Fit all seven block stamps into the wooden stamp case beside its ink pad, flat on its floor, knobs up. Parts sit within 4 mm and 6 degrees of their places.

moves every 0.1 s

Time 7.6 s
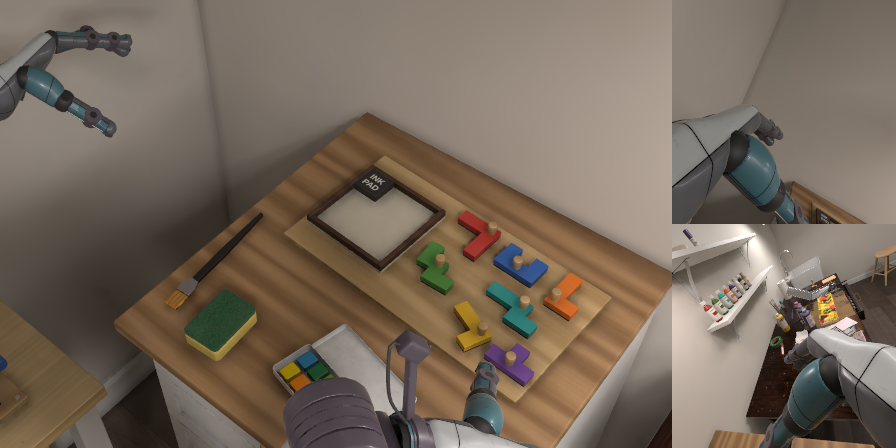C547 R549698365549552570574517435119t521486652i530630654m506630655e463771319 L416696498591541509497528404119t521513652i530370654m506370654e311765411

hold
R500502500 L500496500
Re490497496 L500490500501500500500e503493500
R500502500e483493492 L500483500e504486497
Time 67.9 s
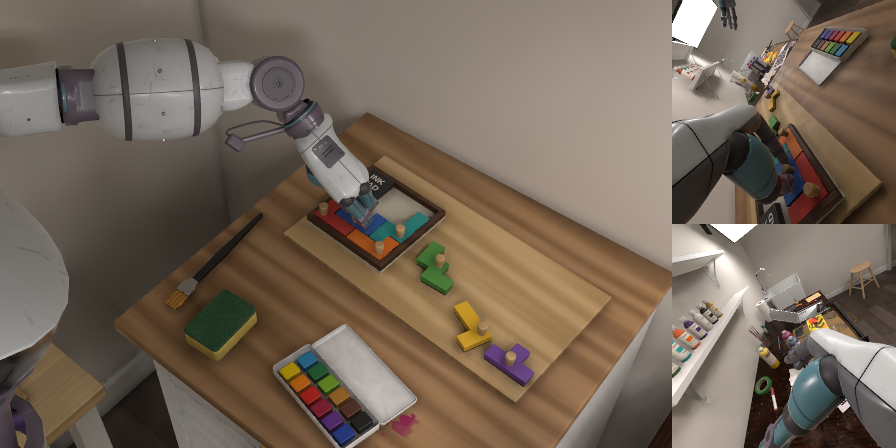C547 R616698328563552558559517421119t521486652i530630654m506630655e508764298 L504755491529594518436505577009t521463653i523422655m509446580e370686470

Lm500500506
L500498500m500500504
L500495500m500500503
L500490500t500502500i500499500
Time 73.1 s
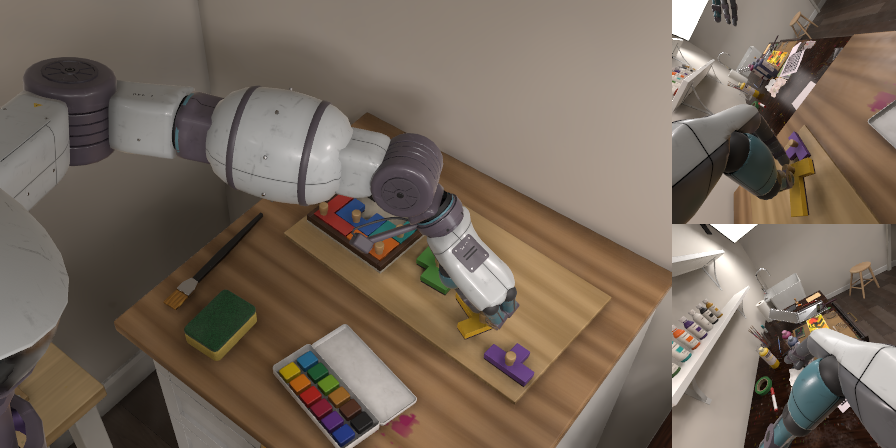C547 R616698328563552558559517421119t521486652i530630654m506630655e508764298 L549746437525595521432502574000t521457653i525427655m509446583e411685470

L500487500
L500494500m500499497
hold
hold
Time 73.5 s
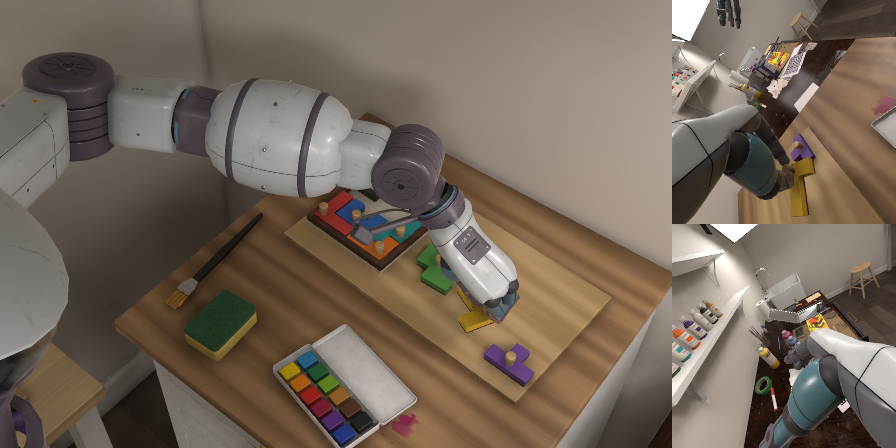C547 R616698328563552558559517421119t521486652i530630654m506630655e508764298 L549744437525595521432502574000t521457653i525427655m509445580e411683471

Lm500499498
hold
L499499501
L496498506500498499500
L492496514500497499500
L485495524500496500500e481493505
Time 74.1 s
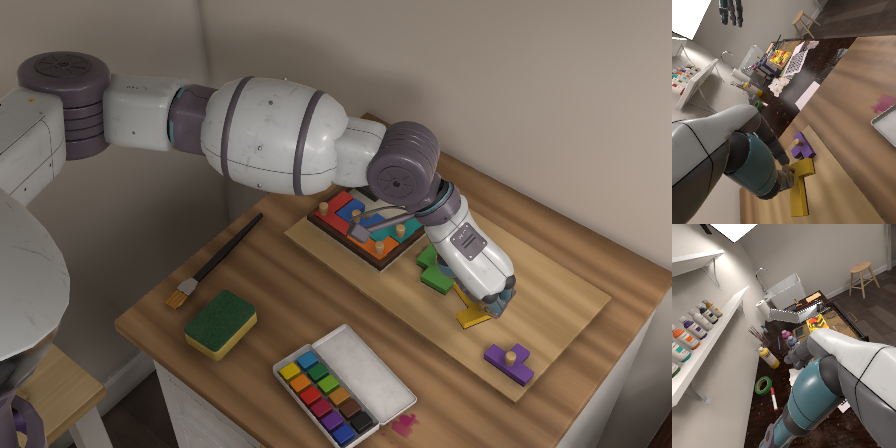C547 R616698328562552558559517421119t521486652i530630654m506630655e508764298 L548743439525594521431502572001t521457653i525427655m509444578e409683471

L480495533499495500500e475492506
L476496541499493500500e469493506
L473498546499492500500e466495505
L471498549500491500500e465494504
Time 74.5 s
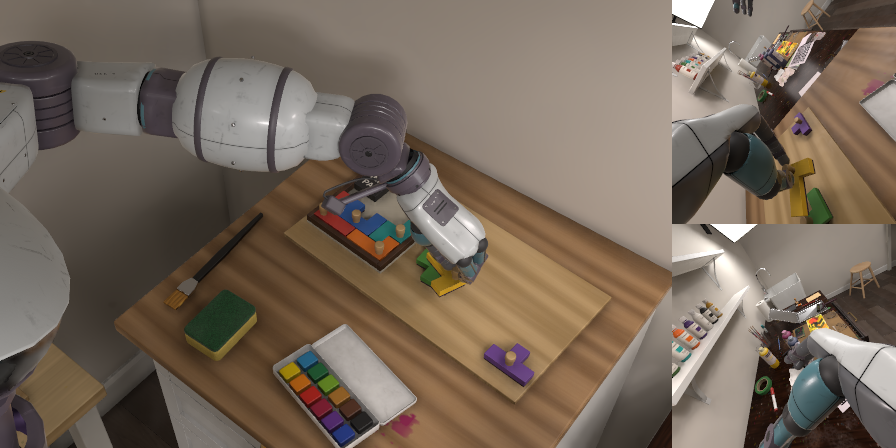C547 R616698328562552558559517421119t521486652i530630654m506630655e508765298 L539742454523595522425503566001t521457653i525427655m509444578e397681473

L471498549500491500500e466495502
L471500548500491500500e468496501
L472501548500492500500e470496500
L472503548500492500500e472497499
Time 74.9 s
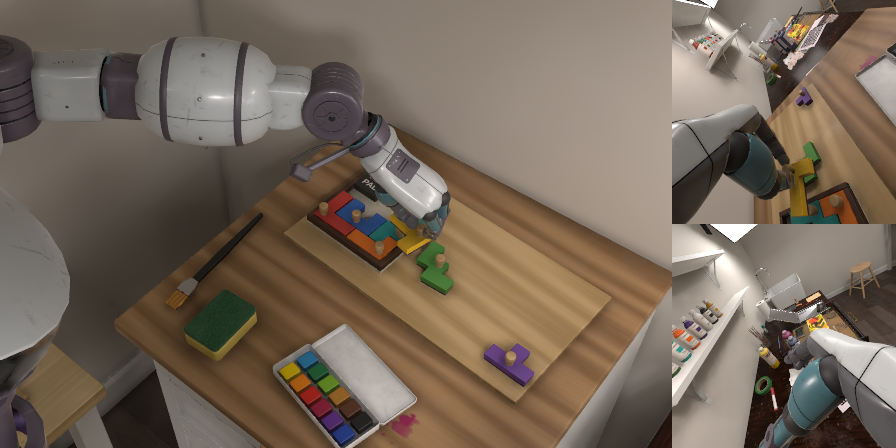C547 R616698328562552558559517421119t521486652i530630654m506630655e508765298 L527741474521595525417503556001t521457653i525427655m509444578e384679474

L472503547500491500500e474497498
L474505544501492500500e477498498
L477505538501493500500e481498499
L482506530500495500500e486500499
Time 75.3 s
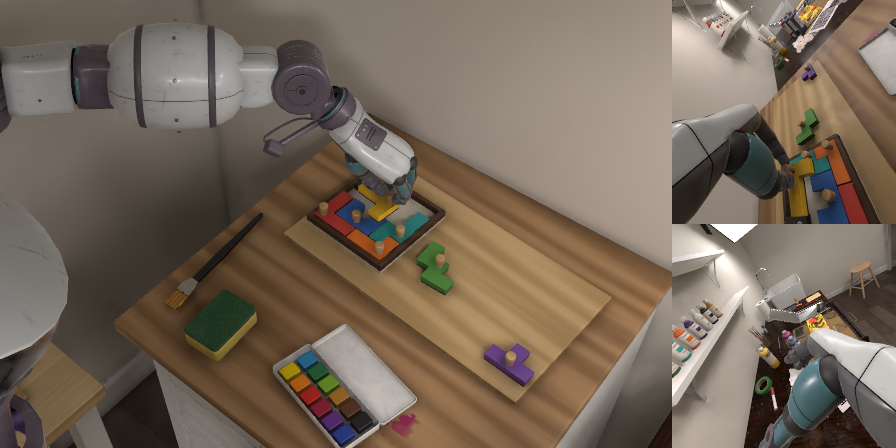C547 R615698328562552558559517421119t521486652i530630654m506630655e508765298 L516743492518594527412503547001t521457653i525427655m509444578e375678473

L487506523500496500500e490500499
L492508515500497500500t503491497
L495511509501498500500
L497513504
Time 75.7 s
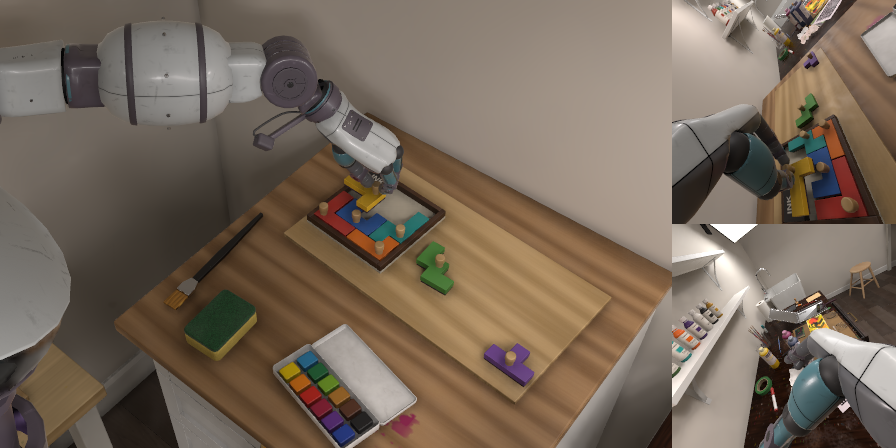C547 R616698328563552558559517421119t521486652i530630654m506630655e508765298 L512746499517595528410504543001t523457653i525427655m509444578e372679473

L499512501
L500509499
L501506500
hold
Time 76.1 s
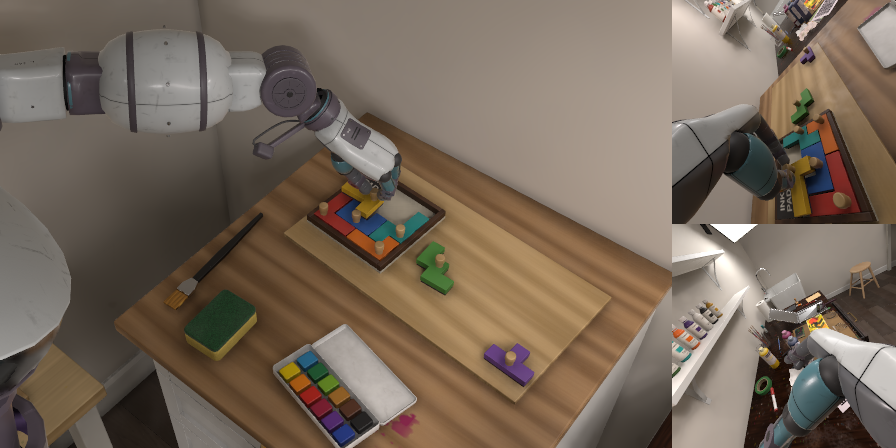C547 R616698328563552558559517421119t521486652i530630654m506630655e508765298 L512750499517594528410503543001t523457653i525427655m509444578e373680472

L500501500
Lt500491498
hold
hold
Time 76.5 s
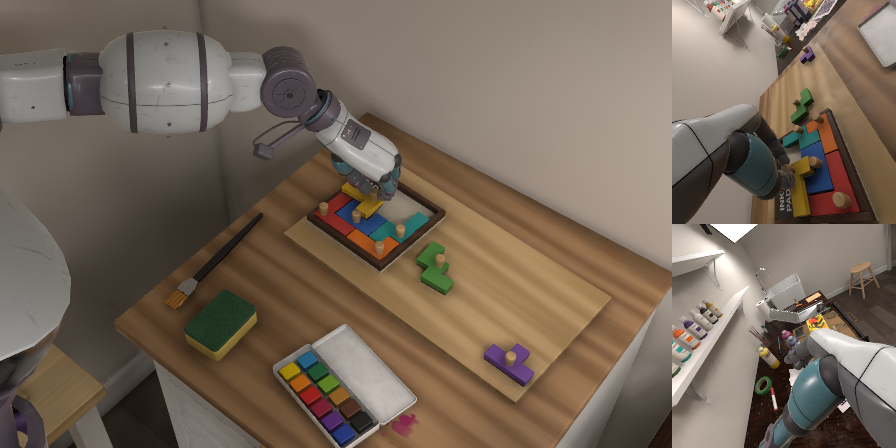C547 R616698328563552558559517421119t521486652i530630654m506630655e508765298 L512750499517594528410503543001t522457653i525427655m509444578e373681472

L501501500499504500500
L502501501499507500500
L503501502499507500500
L502500502500505500500
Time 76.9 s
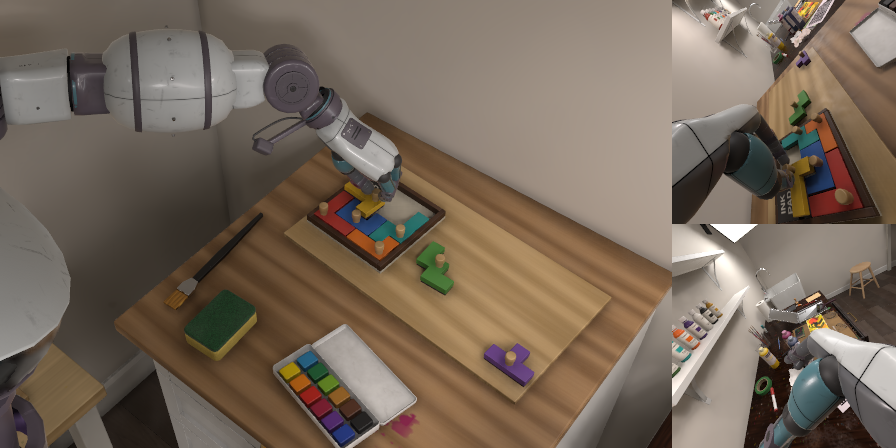C547 R616698328563552558559517421119t521486652i530630654m506630655e508765298 L513750500519595526413504549001t522457653i525427655m509444578e374682472

L501502500500503500500
L499503500
L499505500
L500504500
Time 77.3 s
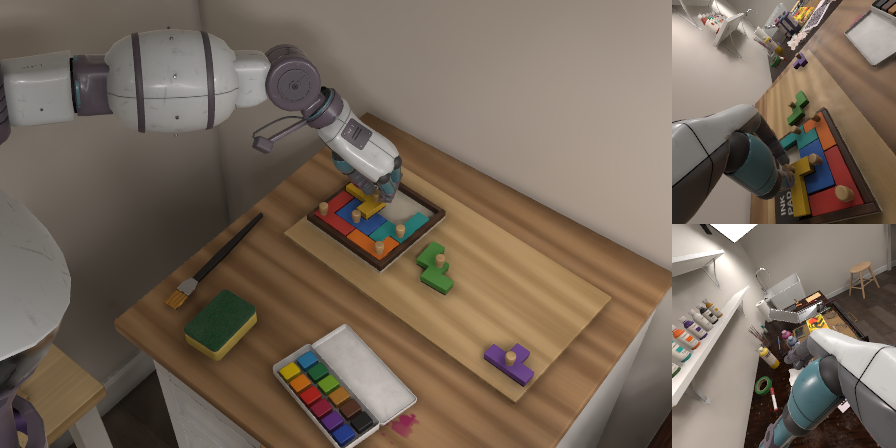C547 R616698328563552558559517421119t521486652i530630654m506630655e508765298 L513751500520595526414504551001t522457653i525427655m509444578e375683472

L500503500
L500501500
hold
hold
